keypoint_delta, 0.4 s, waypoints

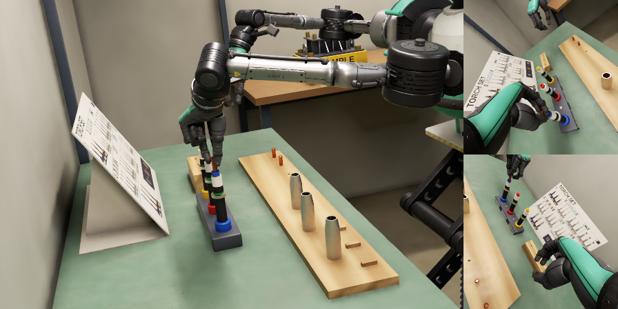R -38 336 1415, 0 100 0, -75 0 -66, 17, tips 15 31 124, 24 63 126, 6 63 125, -10 40 66, -21 39 59. L -77 350 1018, -1 100 -1, 37 -1 -93, 2, tips 16 -37 125, 23 -49 123, 5 -60 125, -10 -42 56, -22 -41 51. Base. Camera 519, -4 32 95, 99 12 0

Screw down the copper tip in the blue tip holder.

R499500500498501497504501503t500500500i500501500m500500500r500500499l501500500 L499500503525501502482501496t499505500i502485503m501498501r500501508l500502505 B500500500
